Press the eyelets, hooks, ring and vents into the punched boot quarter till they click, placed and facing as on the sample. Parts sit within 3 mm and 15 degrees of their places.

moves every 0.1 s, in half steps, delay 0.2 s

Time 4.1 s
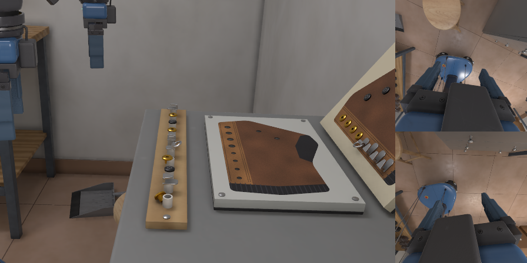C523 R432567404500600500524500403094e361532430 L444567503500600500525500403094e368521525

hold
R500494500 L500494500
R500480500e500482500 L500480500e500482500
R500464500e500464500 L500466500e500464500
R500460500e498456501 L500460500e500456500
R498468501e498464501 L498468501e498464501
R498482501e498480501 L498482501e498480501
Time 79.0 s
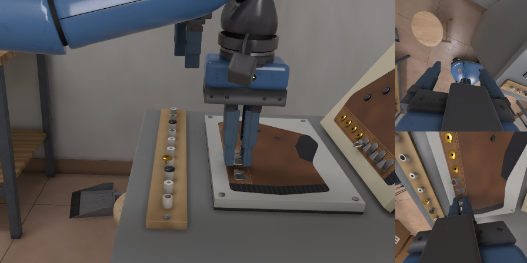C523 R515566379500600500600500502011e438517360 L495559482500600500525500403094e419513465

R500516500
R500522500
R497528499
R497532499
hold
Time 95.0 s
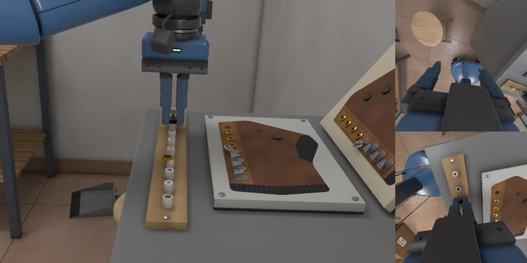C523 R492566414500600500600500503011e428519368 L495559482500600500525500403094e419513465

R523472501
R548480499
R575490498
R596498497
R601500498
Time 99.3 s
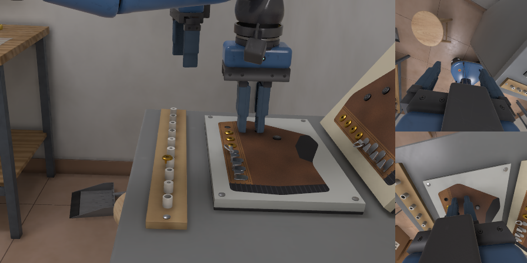C523 R523567413502600500600498503016e452506376 L495558482500600500525500403094e419513465

R499498498
R499494498
R502490499
R510492499
R519494500
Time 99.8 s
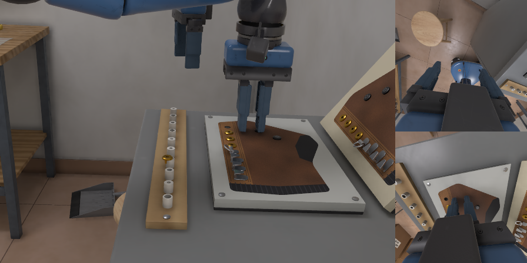C523 R523567413500600500600500503017e452506376 L496559483500600500525500403094e419514465

R515504501
R507512502
R503510501
hold
hold
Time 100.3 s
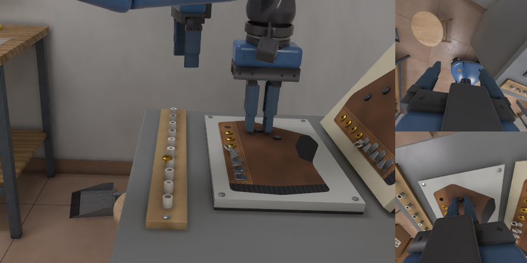C523 R526568413500600500600500503017e455504377 L495559482500600500525500403094e419513465

R497500499500500500483
hold
hold
hold
hold
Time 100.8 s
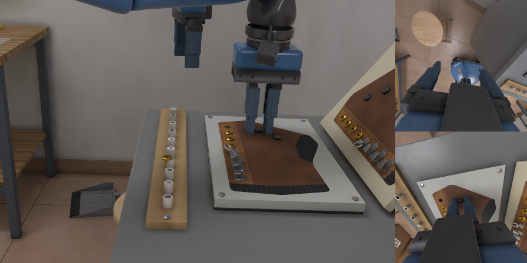C523 R526568413500600500600500503012e455504377 L495559482500600500525500403094e419513465

hold
R500498500
R500496500
R500494500
hold
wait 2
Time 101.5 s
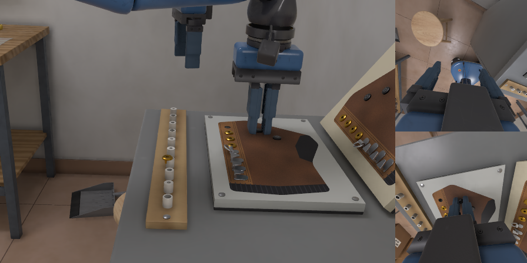C523 R526568413500600500600500503011e455504377 L496559482500600500525500403094e419513465

R500494500500500500510
R500494500500500500506
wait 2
R497494499
R498478501
R494470496500512500505
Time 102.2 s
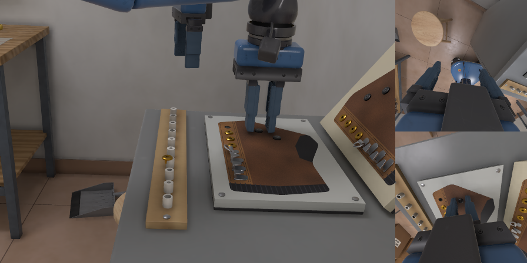C523 R526567413500600500600500503019e455503377 L495559482500600500525500403094e419513465

R485474486500530500500
R470486472500548500500
R454494458500564500500
R441498444500576500500
R432500434500584500500
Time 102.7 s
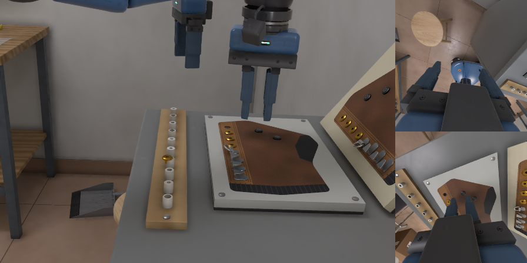C523 R522561409500600500597500476022e448509372 L495559482500600500525500403094e419513465

R428502431500590500500
R426502432501590502500
R430502435501586502500
R436502441498582501500
R451502453498570501500
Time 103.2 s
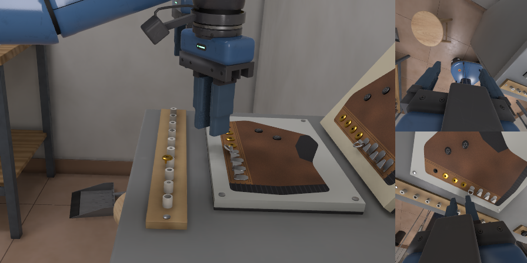C523 R502561391500600501549500413022e428520360 L495559482500600500525500403094e419513465

R466504467501558502500
R481504481501540502500
hold
R499500498
R500498500
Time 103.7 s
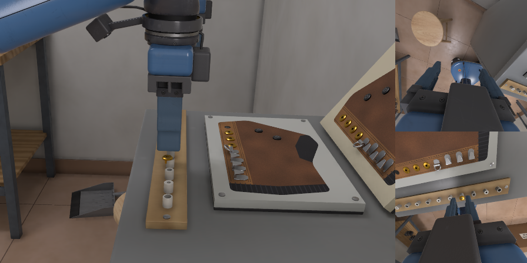C523 R492562382500600500498500400022e419523356 L495559482500600500525500403094e419513465

hold
hold
hold
R500508500
R500516500500498500500
R500518500
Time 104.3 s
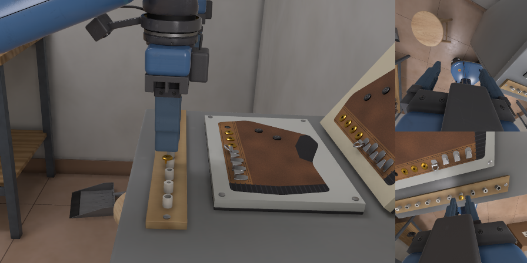C523 R492562382500600500499500400022e419523356 L495559482500600500525500403094e419513465

R500516500
R500514500
R500512500
R498508501
R498504501
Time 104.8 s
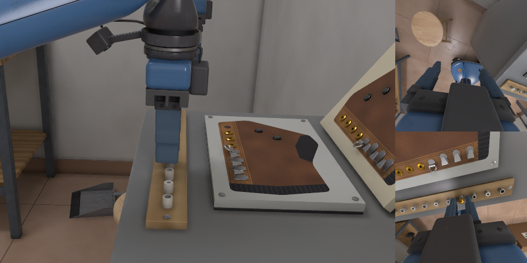C523 R492566382500600500500500400022e418523356 L495559482500600500525500403094e419513465

hold
hold
R500500500500500500478
hold
hold
R500498500
